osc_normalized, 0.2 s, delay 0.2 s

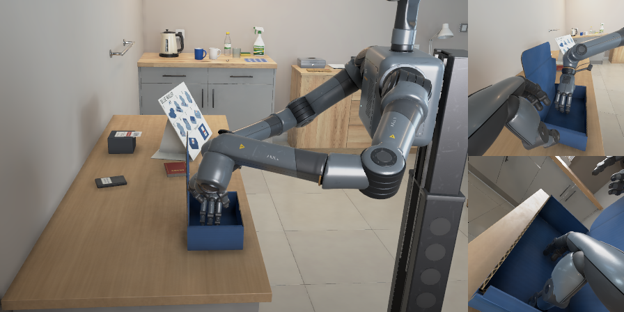R 572 66 818, 6 2 -100, -10 99 1, 78, tips 17 -1 123, 28 94 125, 6 94 124, -17 94 121. L 534 290 995, -25 -48 -84, -73 67 -16, 47, tips 17 -15 123, 26 -78 124, 6 -79 124, -15 -78 121. Base. Camera 383 1426 1519, 9 -94 -34, -99 -10 3

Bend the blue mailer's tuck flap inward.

[0.000, 0.000, 0.000, 0.000, 0.000, 0.000, -0.32, 0.000, 0.000, 0.000, 0.000, 0.000, 0.000, 0.000, 0.000, 0.000, 0.000, 0.000, 0.000, 0.088, 0.009, 0.123, -0.125, 0.039, 0.176, 0.02, 0.000, 0.000, 0.000, 0.000, 0.000, 0.000, 0.000, 0.000, 0.000, 0.000, 0.000, 0.000, 0.000, 0.000, 0.000]
